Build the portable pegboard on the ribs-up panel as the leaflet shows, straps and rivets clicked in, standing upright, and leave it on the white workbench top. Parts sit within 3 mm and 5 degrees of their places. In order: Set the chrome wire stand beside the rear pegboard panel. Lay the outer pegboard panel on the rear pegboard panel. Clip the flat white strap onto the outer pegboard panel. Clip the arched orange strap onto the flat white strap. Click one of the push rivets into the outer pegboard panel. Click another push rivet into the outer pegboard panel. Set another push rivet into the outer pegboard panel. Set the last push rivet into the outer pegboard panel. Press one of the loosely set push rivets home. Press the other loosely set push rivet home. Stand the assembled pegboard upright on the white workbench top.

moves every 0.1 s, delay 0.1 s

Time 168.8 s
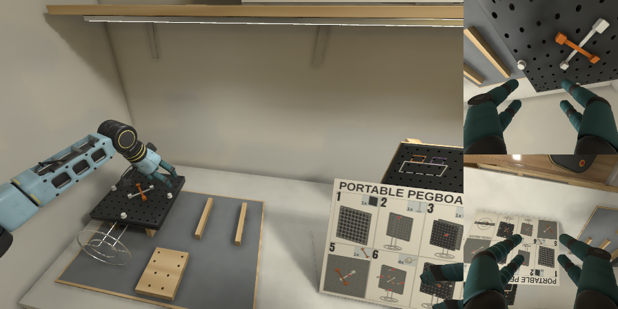C535 R582586287502594534400500505055t519464631i519535631m481536631r481464631e626544206 L446618391522590539412501548064t519539631i519459631m481460631r481540631e401577301 E521534

L535471464494492501500
L544478455493490501500
L549483450492489501500
L551485448492489501500
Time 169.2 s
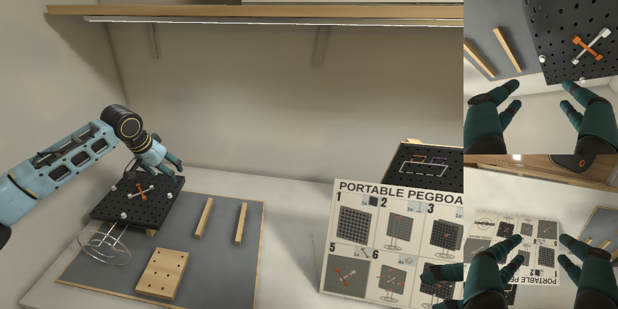C535 R582586287502594534400500505055t519464631i519535631m481536631r481464631e626544206 L455608382519591536409502542063t519540631i519460631m481460631r481540631e401575301 E521534

L552487447492489501500
L553487446492489502500
L553487446491489501500
L553487446491488501500e534505524
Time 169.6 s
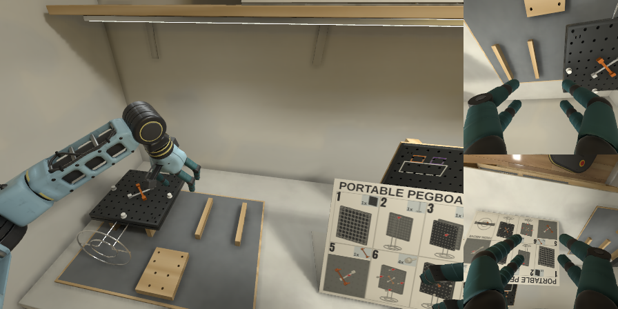C535 R582586287502594534400500505055t519464631i519535631m481536631r481464631e626544207 L470603366514594531405504531063t519540631i519460631m481460631r481540631e405577305 E521534

L553487446491488501500e535497525
L553486446491488502500e537486527
L553486446492489502500e539478527
L552486446492489502500e538473525
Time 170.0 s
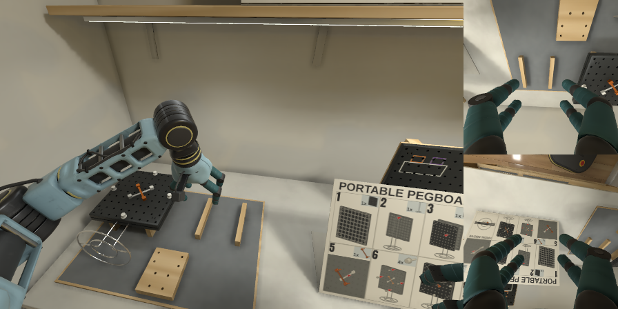C535 R582586287502594534400500505055t519464631i519535631m481536631r481464631e626544207 L486600350509597524402505519063t519540631i519460631m481460631r481540631e415577312 E521534

L552487446492489501500e541467523
L551487445491488501500e543463520
L551487445491488501500e547460518
L551487446491488501500e548457513
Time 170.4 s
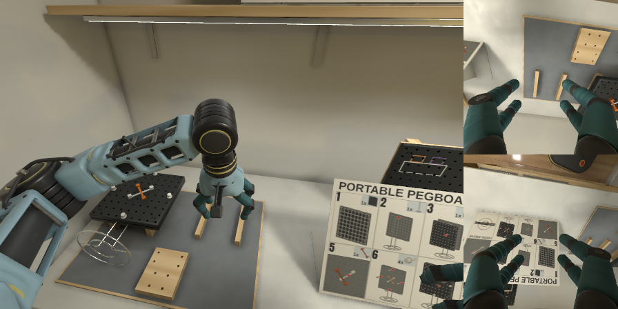C535 R582586287502594534400500505055t519464631i519535631m481536631r481464631e626544207 L502596334505598517400504507063t519540631i519460631m481460631r481540631e427568320 E521534

L552487446491488501500e552454508
L551487447491489501500e555461504
L550487448491489501500
L543489454492490500500
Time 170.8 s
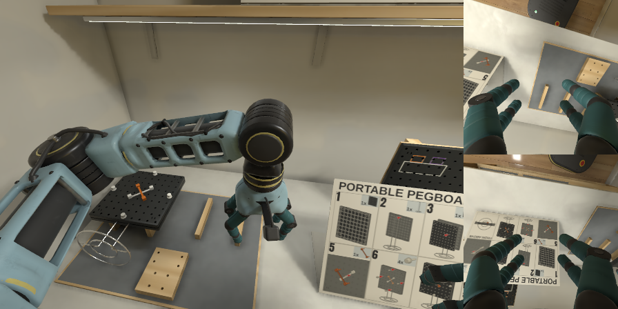C535 R582586287502594534400500505055t519464631i519535631m481536631r481464631e626544207 L517592318502600509400502494063t519540631i519460631m481460631r481540631e443555323 E521534

L534492463494492500500
L523494474496494500500
hold
L505498493
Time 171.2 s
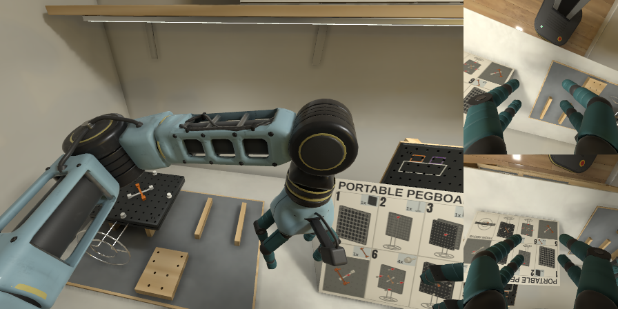C535 R582586287502594534400500505055t519464631i519535631m481536631r481464631e625544207 L529589306500600502401500484063t519540631i519460631m481460631r481540631e456550323 E521534

hold
hold
hold
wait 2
L498500500
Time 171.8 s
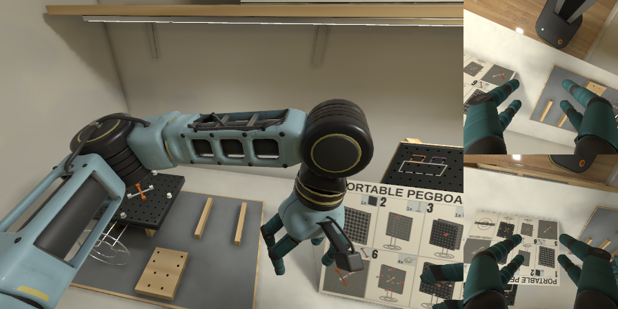C535 R582586287502594534400500505055t519464631i519535631m481536631r481464631e625544207 L531588304500600501401500483063t519540631i519460631m481460631r481540631e458550322 E521534

L497500500
hold
hold
L498500499
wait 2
L492501506501502499500
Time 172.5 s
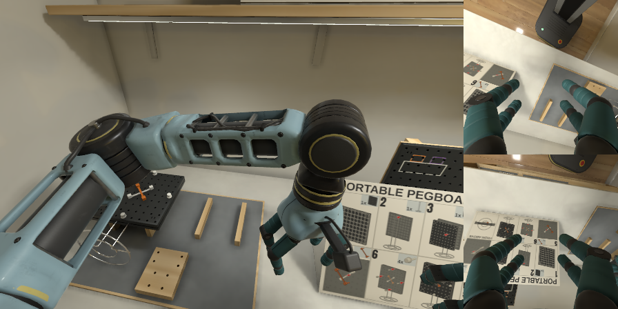C535 R582586287502594534400500505055t519464631i519535631m481536631r481464631e625544207 L531589304500600501401500483063t519540631i519460631m481460631r481540631e458550322 E521534

L484503513502503499500
L472506525504506499500
L462508535505508499500
L454510543507510499500
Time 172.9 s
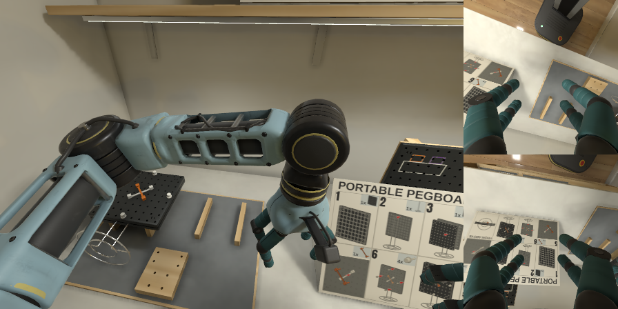C535 R582586287501594534400500505055t519464631i519535631m481536631r481464631e625544207 L526590309501600503401502487063t519540631i519460631m481460631r481540631e454551323 E521534

L450511547507510499500e443509496
L448512549508511499500e442509492
L447511549508511499500e443509488
L447511549508511499500e444507484
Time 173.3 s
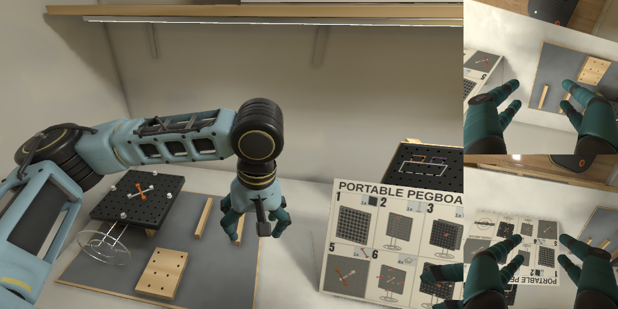C535 R582586287501594534400500505055t519464631i519535631m481536631r481464631e626544206 L512593323504599510400504498063t519540631i519460631m481460631r481540631e437554322 E521534

L447512549508511499500
L447512550508511499500
L447512550509511499500
L447511549509511499500
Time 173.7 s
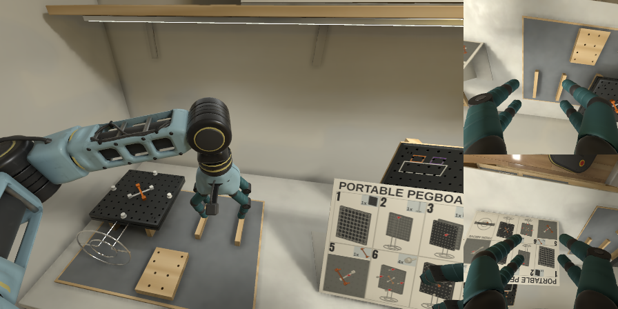C535 R582586287501594534400500505055t519464631i519535631m481536631r481464631e626544206 L496597339507598517401506510063t519540631i519460631m481460631r481540631e420557317 E521534

L447511549509511499500
L447511549509511499500
L448512550508511499500
L448512550508511499500
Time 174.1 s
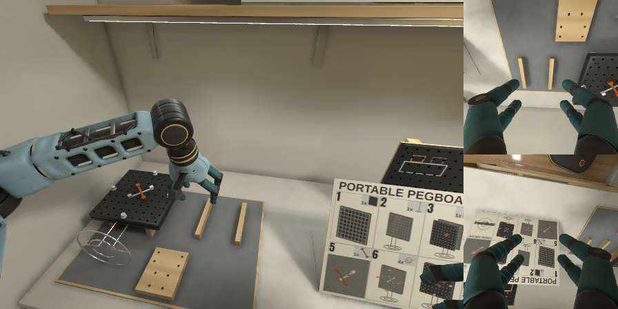C535 R582586287502594534400500505055t519464631i519535631m481536631r481464631e626544206 L481601354512596524403506522063t519540631i519460631m481460631r481540631e408560309 E521534

L448512550508511499500
L447511550509511499500
L447511550509511499500
L447511550509511499500
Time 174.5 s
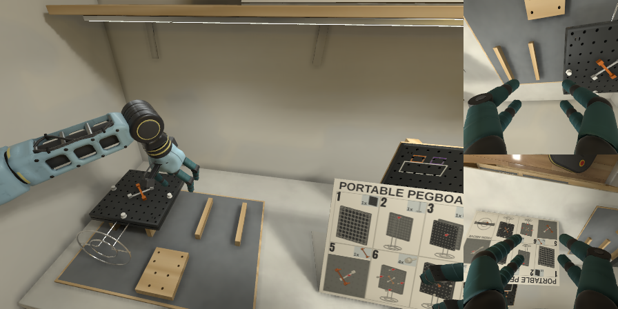C535 R582586287502594534400500505055t519464631i519535631m481536631r481464631e626544206 L466604370516594530406505534063t519540631i519460631m481460631r481540631e401561303 E521534

L448512549509511499500
L453515545508510499500e498501499
L460519539508508499500
L472526527
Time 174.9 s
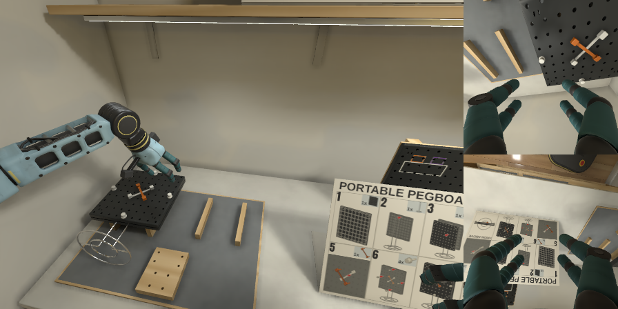C535 R582586287502594534400500505055t519464631i519535631m481536631r481464631e626544206 L451609385521591535411504546063t519540631i519460631m481460631r481540631e398563301 E521534

L483532516504503500500
L492534508
L497533503
L499526500
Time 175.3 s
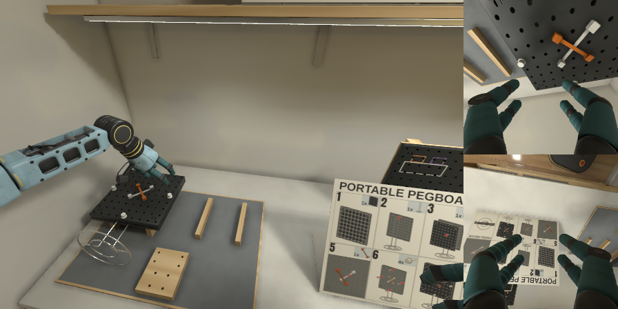C535 R582586287502594534400500505055t519464631i519535631m481536631r481464631e626544206 L445618391523590537413502549063t519540631i519460631m481460631r481540631e399564301 E521534

L500519499
L500512499
L501507499
hold
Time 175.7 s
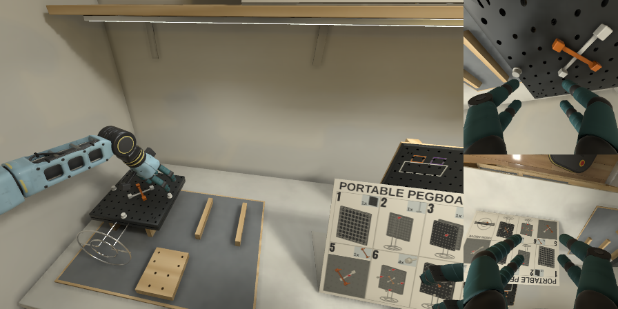C535 R582586287502594534400500505055t519464631i519535631m481536631r481464631e626544206 L445624391523590538413502549063t519540631i519460631m481460631r481540631e399566301 E521534

hold
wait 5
L501499498
hold
hold
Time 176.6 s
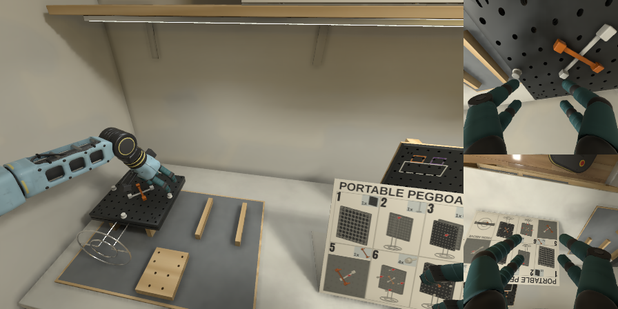C535 R582586287502594534400500505055t519464631i519535631m481536631r481464631e626544206 L445625391523590538413502549063t519540631i519460631m481460631r481540631e399566301 E521534

hold
L501501498501500500500
L501504498
L502508498501500501500
L501510499501500501500
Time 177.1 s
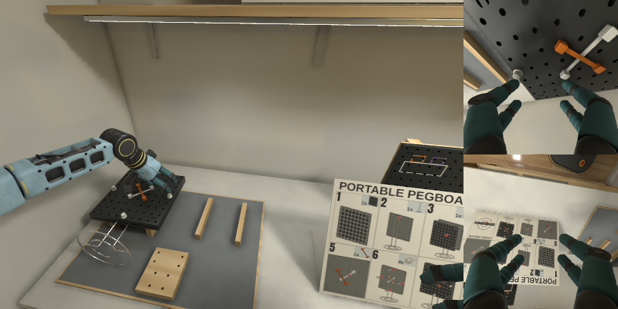C535 R582586287502594534400500505055t519464631i519535631m481536631r481464631e626544206 L445626391523590538413501549063t519540631i519460631m481460631r481540631e399566301 E521534

L501512499
L500514499
L500516499
L500517500
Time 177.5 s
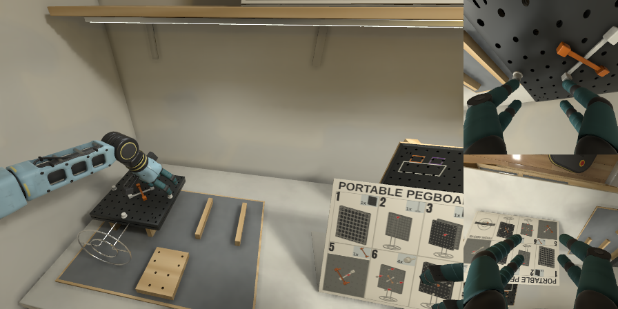C535 R582586287502594534400500505055t519464631i519535631m481536631r481464631e626544208 L445627391523589539413501549064t519540631i519461631m481460631r481540631e399567303 E521534

L499517500
L499502502500500500500t500498501
Li500498501
Lt500497501i500497501
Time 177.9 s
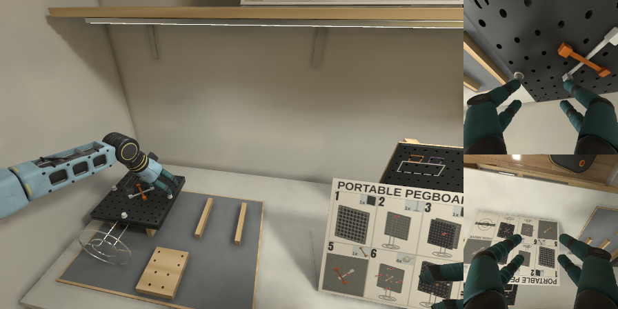C534 R582586287501594534400500505055t519464631i519535631m481536631r481464631e626544208 L445627392523589539413501549063t518541631i519462630m481460631r481540631e399567303 E521534

hold
Li500498501
hold
L500502500i500499501
L500501500
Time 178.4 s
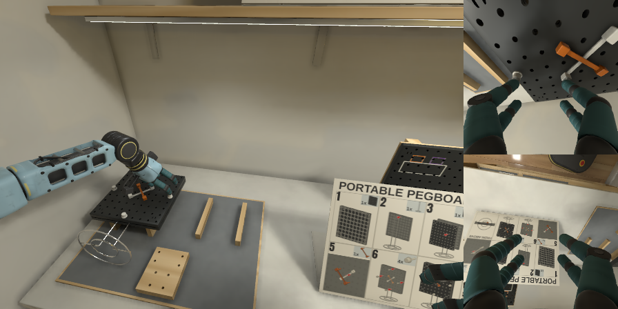C535 R583586287502594534400500505055t519464631i519535631m481536631r481464631e626544207 L445627391523589539413501549063t518539631i519460631m481460631r481540631e400567302 E521534

L499500499
L499499499
L499498499
Lt500501500
L499496500
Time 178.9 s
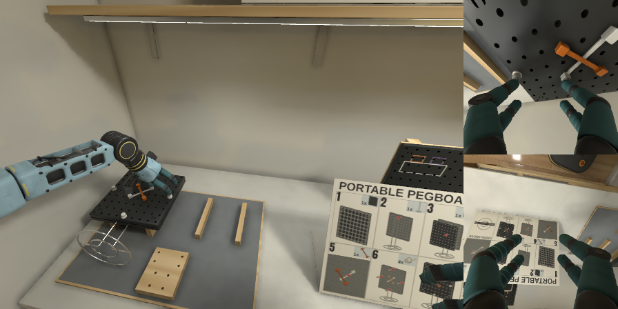C535 R583586287502594534400500505055t519464631i519535631m481536631r481464631e626544207 L445627391523589539413501549063t518539632i519459632m481460631r481540631e399567301 E521534

L499495501501500501500
L499494501i500501499
L500494501
L500492500
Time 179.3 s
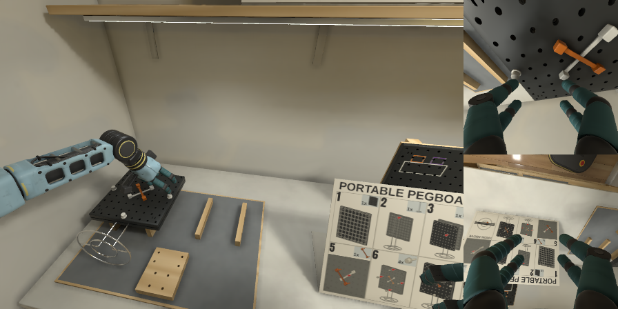C535 R582586287502594534400500505055t519464631i519535631m481536631r481464631e626544206 L445626391522589539413500549064t518540631i519459632m481460631r481540631e399566301 E521534

L500490500
L500488499
L500490499
L500493499
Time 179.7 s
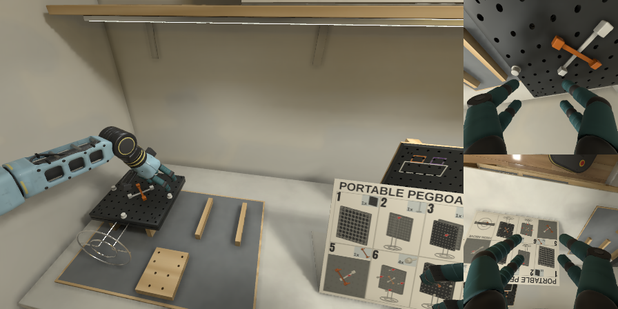C535 R582586287502594534400500505055t519464631i519535631m481536631r481464631e626544206 L445623392522589540413500549063t518540631i519460631m481460631r481540631e399566301 E521534

hold
hold
hold
L500491498
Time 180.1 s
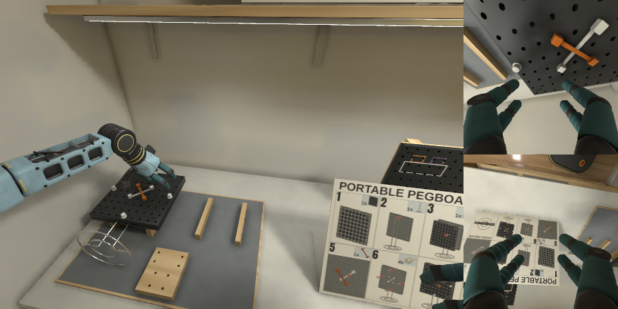C535 R582586287502594534400500505055t519464631i519535631m481536631r481464631e626544206 L445622392522589540413500549063t518540631i519460631m481460631r481540631e399566301 E521534

L501482498
L504470495500499500500
L509462490499497500500
L520463480498494501500
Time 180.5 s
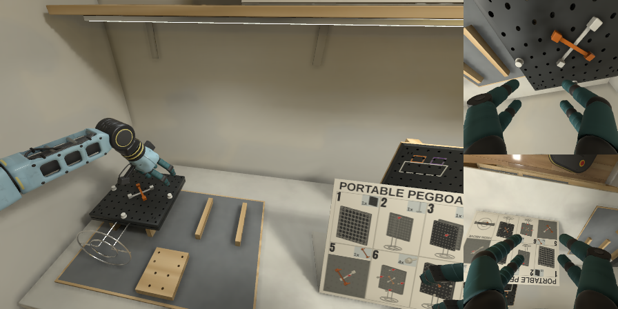C535 R582586287502594534400500505055t519464631i519535631m481536631r481464631e626544206 L445616391522589540413500548063t518540631i519460631m481460631r481540631e399565301 E521534

L531469468496492501500
L542476458494489501500
L549481451493488501500
L553484448492487501500e509494511
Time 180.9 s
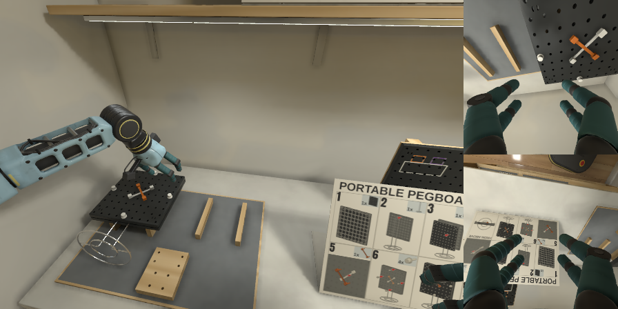C535 R582586287502594534400500505055t519464631i519535631m481536631r481464631e626544206 L454607382518591538409501540063t518540631i519460631m481460631r481540631e398563300 E521534

L554485446492486501500
L555486446492486500500
L555487445491486500500
L555487445491486500500
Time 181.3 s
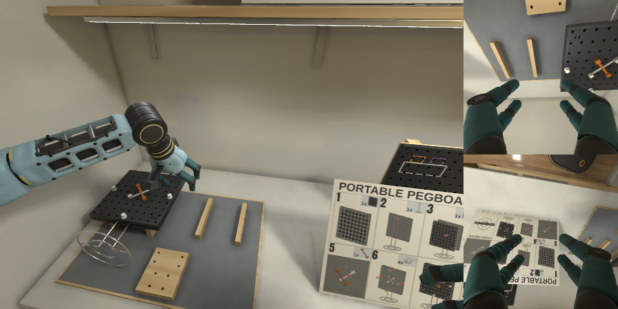C535 R582586287502594534400500505055t519464631i519535631m481536631r481464631e626544207 L470603366512594533404503527063t518540631i519460631m481460631r481540631e401562303 E521534

L554487445491486501500
Re500500500 L554486445492486501500e539493528
L555486445492486501500e543490528
L555486445492486501500e549491528
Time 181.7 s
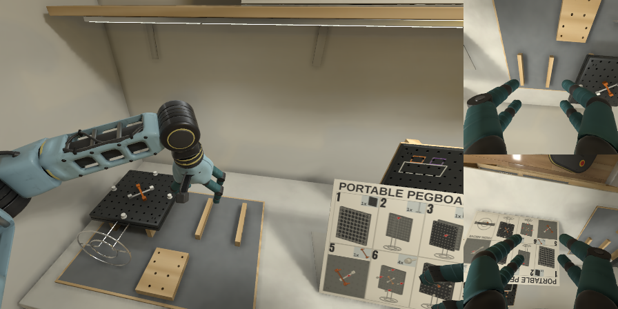C535 R582586287502594534400500505055t519464631i519535631m481536631r481464631e626544206 L486599350507596526401504512063t518540631i519460631m481460631r481540631e410561311 E521534

L555486445492486501500e552492526
L554486445492486501500e556490523
L554487445491486500500e558488519
L554487444491486500500e560479514
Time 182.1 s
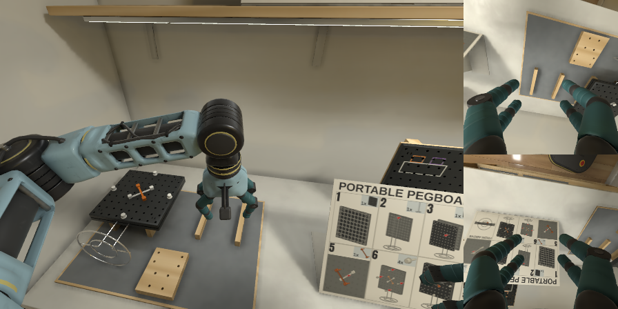C535 R582586287502594534400500505055t519464631i519535631m481536631r481464631e626544206 L503595334502598520400503496063t518540631i519460631m481460631r481540631e425557319 E521534

L554487445491486500500e561480510
L552487446492486501500e561482506
L550488448492487501500e559481501
L541490457494489500500e547479497
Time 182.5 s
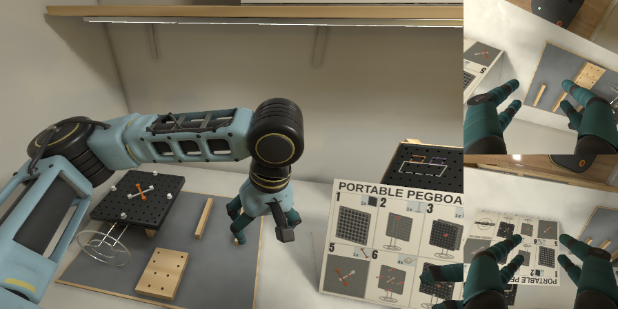C535 R582586287502594534400500505055t519464631i519535631m481536631r481464631e626544207 L519591318499599511402501481063t518540631i519460631m481460631r481540631e443552323 E521534

L531492467495492500500e535480495
L518495479497495499500
L509497488498497499500
hold
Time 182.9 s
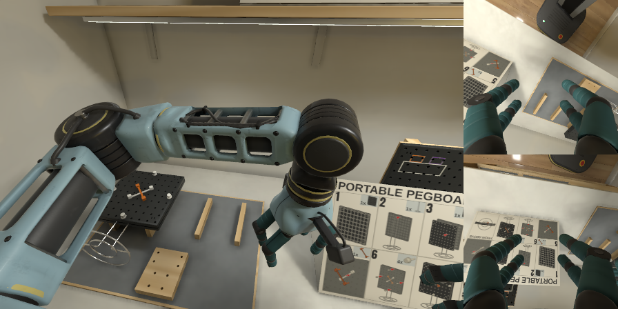C535 R582586287502594534400500505055t519464631i519535631m481536631r481464631e625544207 L528589308498600507404500473063t518540631i519460631m481460631r481540631e455546322 E521534

hold
hold
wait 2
L498500499
L497500500
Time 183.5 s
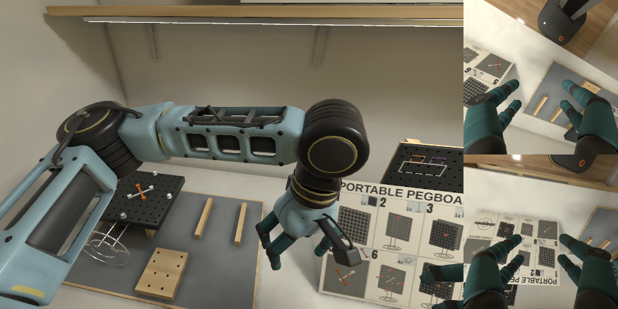C535 R582586287502594534400500505055t519464631i519535631m481536631r481464631e625544206 L529589307498600506404500472063t518540631i519460631m481460631r481540631e456545322 E521534

hold
L497500500
hold
hold
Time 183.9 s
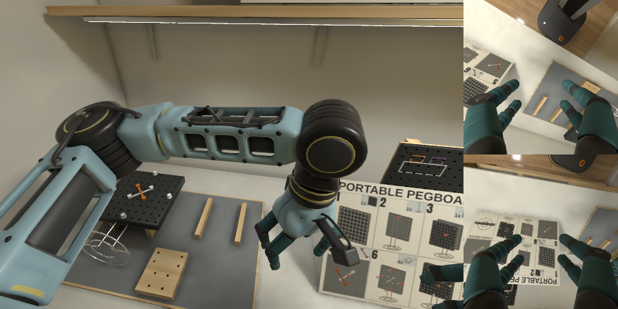C535 R582586287502594534400500505055t519464631i519535631m481536631r481464631e625544206 L529589307498600506404500472063t518540631i519460631m481460631r481540631e456545322 E521534

hold
B500504503
B499515513
B498531527
B497545539
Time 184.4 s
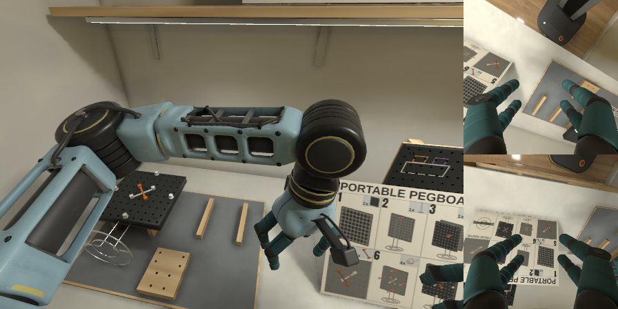C535 R582586287501594534400499505055t519464631i519535631m481536631r481464631e623544207 L528589308498600506404500472063t518540631i519460631m481460631r481540631e454545322 E521534

B496555547
B496558549
B496556547
B497547540
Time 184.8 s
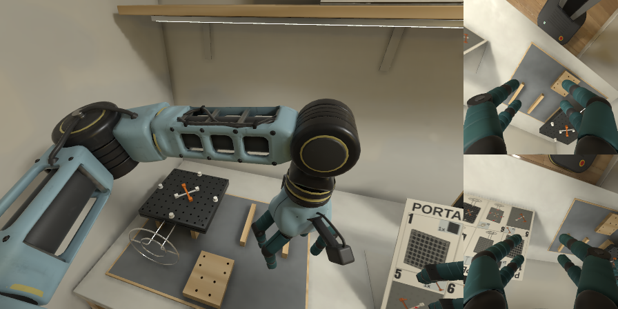C535 R582586287502594533400500505055t519464631i519535631m481536631r481464631e626543206 L528589307499600506404500472063t518540631i519460631m481460631r481540631e455545321 E521534

B498533529
B499516515
hold
hold
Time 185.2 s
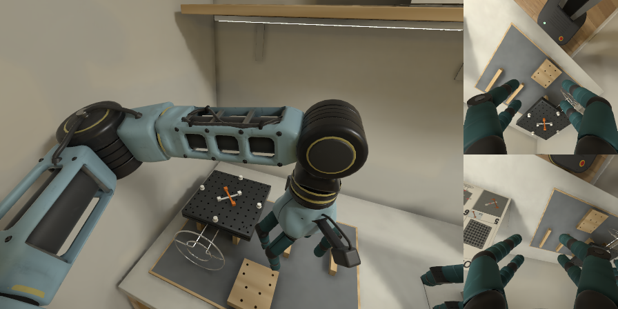C535 R583586286502594534400501505055t519464631i519535631m481536631r481464631e628544205 L530589307499600506404501472063t518540631i519460631m481460631r481540631e459545321 E521534

hold
hold
hold
hold
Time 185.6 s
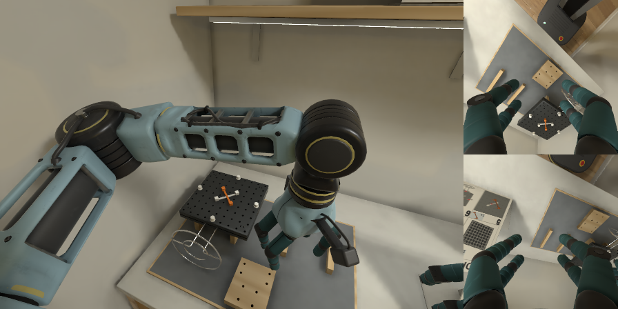C535 R582586287501594534400500505055t519464631i519535631m481536631r481464631e624544207 L528589307498600506404500472063t518540631i519460631m481460631r481540631e455545322 E521534

hold
hold
hold
hold
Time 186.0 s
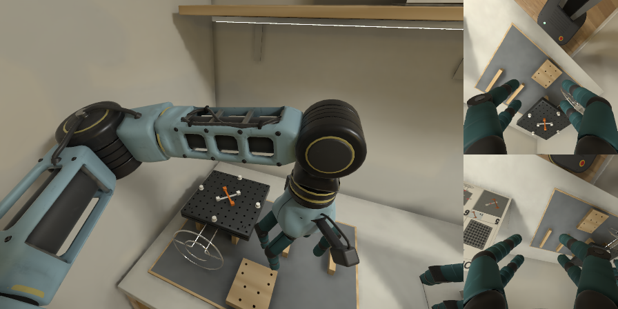C535 R582586287502594534400500505055t519464631i519535631m481536631r481464631e626544206 L529589307498600506404500472063t518540631i519460631m481460631r481540631e456545322 E521534

hold
R494502504501501503500i500499500m500499500
R491506510502502506500t500501500
R484513520505503512500
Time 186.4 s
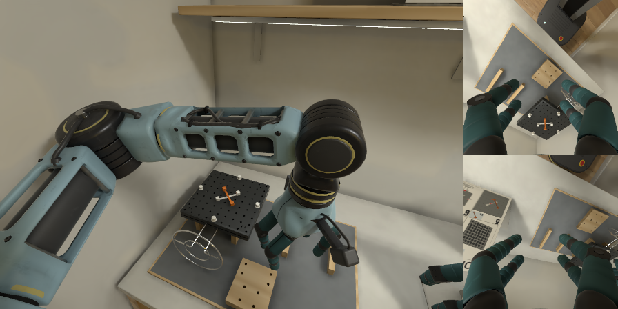C535 R582586287501594534400500505055t519464631i519535631m481536631r481464631e626544207 L529589307498600506404500472063t518540631i519460631m481460631r481540631e456545322 E521534

R477519529507504517500
R470525538509505523500
R465529544510506527500
R463531547510507530500
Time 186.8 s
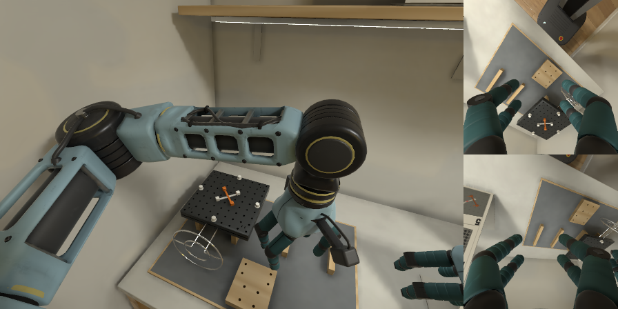C535 R576591295489591539402484508054t519465631i519535631m481535631r481464631e626545210 L529589307498600506404500472063t518540631i519460631m481460631r481540631e456545322 E521534

R462532548510507531500e500508530
R461533549509507532500
R461533549509506532500
R461534550508505533500i500501500
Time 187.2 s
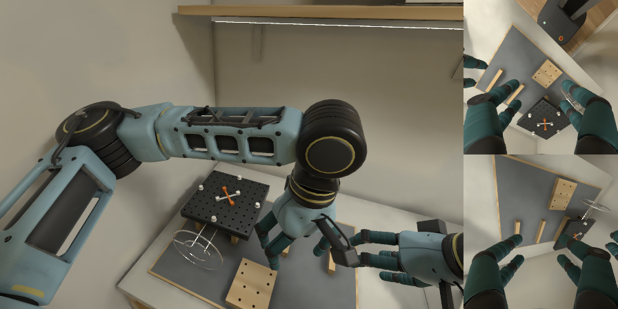C535 R565601310465580548412454512053t519465631i519535631m481535631r481464631e626546220 L529589307498600506404500472063t518540631i519460631m481460631r481540631e456545322 E521534

R461534550507504533500
R462534550506503533500r500501500
R462534550505503533500
R461534551504502533500
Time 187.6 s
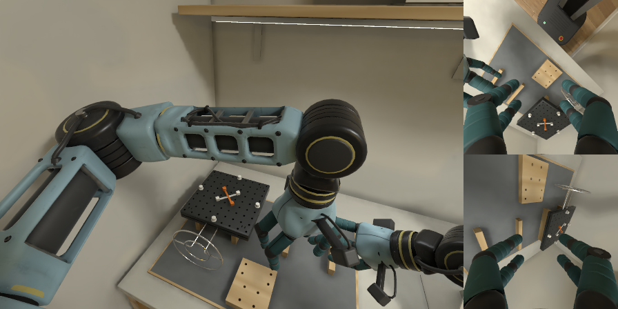C535 R553611325443562554433427512054t519465631i519535631m481535631r481464631e624554234 L529589307498600506404500472063t518540631i519460631m481460631r481540631e456545321 E521534

R462535551503502533500
R463535550502501533500
R464535547502501531500
R465535542501501527500
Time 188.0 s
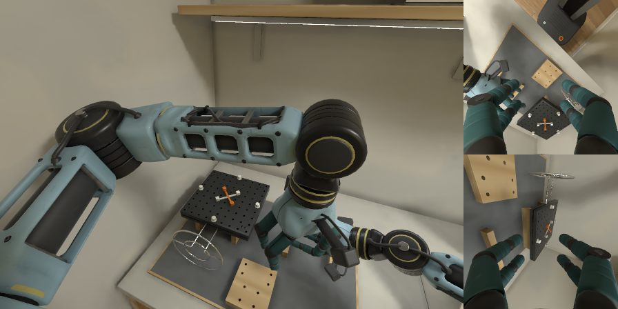C535 R540620341426539555460409510054t519465631i519535631m481535631r481465631e616580245 L528589307498600506404500472063t518540631i519460631m481460631r481540631e456545321 E521534

R467535536501501522500
R470533528
R474530521501501508500
R479523513
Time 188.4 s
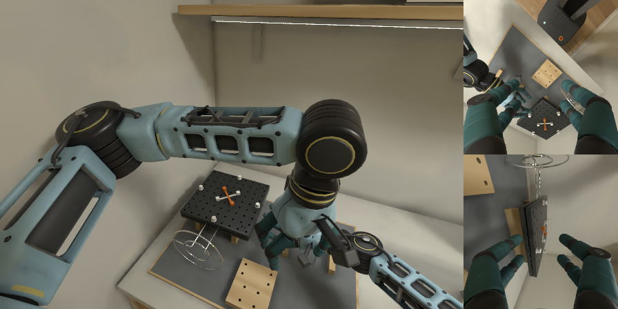C535 R531630353419519555483402509054t519465631i519535631m481535631r481465631e598601252 L529589307498600506404500472063t518540631i519460631m481460631r481540631e456545321 E521534

R485516508
R491509504
R496504501500501500500
hold
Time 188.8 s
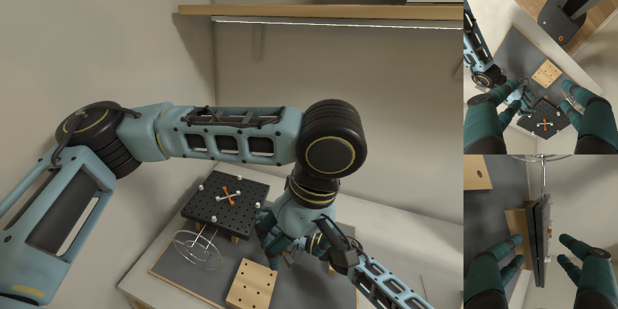C535 R525636357418516555487401509054t519465631i519535631m481535631r481465631e589604256 L529589307498600506404500472063t518540631i519460631m481460631r481540631e456545321 E521534

R499500499
hold
hold
R497500501
R494501503
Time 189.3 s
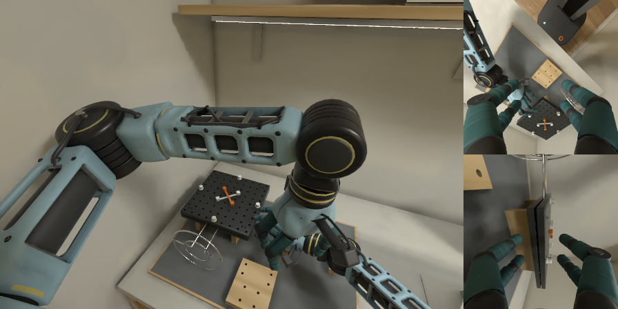C535 R525637357419516556487401509054t519465631i519535631m481535631r481465631e588605256 L529589307498600506404500472063t518540631i519460631m481460631r481540631e456545321 E521534

R488501507
R483502510
R481503512
R480503512
